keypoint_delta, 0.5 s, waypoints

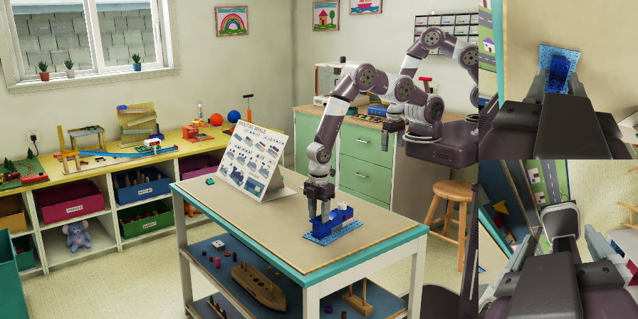R 658 565 1834, 0 100 0, 85 0 53, 94. L 236 637 1308, 0 100 0, -65 0 76, 43. Base. Camera 731, -2 31 95, 100 5 0

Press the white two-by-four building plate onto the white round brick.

R500500500 L502454535502499503498500499 B500500500
